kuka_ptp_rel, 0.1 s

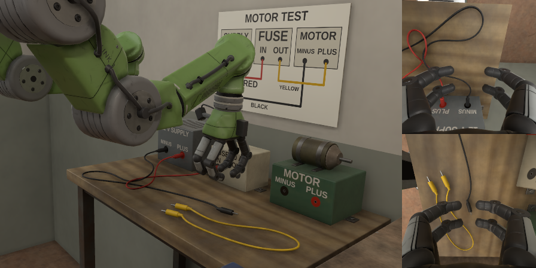R joints -12 -19 45 84 129 141 136, 424 -107 76, 0 7 -100, 100 4 0, 22, tips 18 -19 131, 18 19 130, -18 19 130, -18 -19 130. L joints 11 -25 56 78 54 -141 -46, 421 264 84, 0 0 -100, 0 100 0, 50, tips 18 33 132, 18 -33 132, -18 -33 132, -18 33 132. Torso joints 822. Base. Camera -144 -673 336, 65 73 -21, 75 -66 4

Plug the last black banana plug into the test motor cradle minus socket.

R: PTP_REL {A1 -0.02, A2 0.78, A3 -2.22, A4 0.24, A5 1.69, A6 -2.31, A7 1.64}
